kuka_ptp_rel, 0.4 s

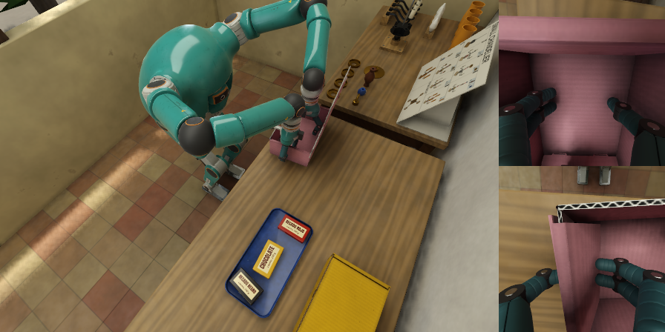R joints 135 58 -96 101 106 -77 -26, 517 -97 28, 1 0 -100, -8 100 0, 32, tips 0 -24 129, 12 25 132, -12 25 132. L joints 141 48 -105 96 -67 71 72, 515 47 19, -1 0 -100, 100 4 -1, 75, tips 0 47 146, 12 -45 146, -12 -45 146. Torso joints 321. Base. Camera 715 -604 785, -32 43 -84, 85 52 -6

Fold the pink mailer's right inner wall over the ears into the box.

R: PTP_REL {A1 -0.15, A2 -1.56, A3 -0.80, A4 -0.29, A5 -1.36, A6 -0.76, A7 1.20}
R: GRIP(30.1)
R: SET_index({index_x 0.0, index_y -1.1, index_z -0.4})
R: SET_middle({middle_x 0.0, middle_y -1.0, middle_z -0.6})
L: GRIP(74.0)
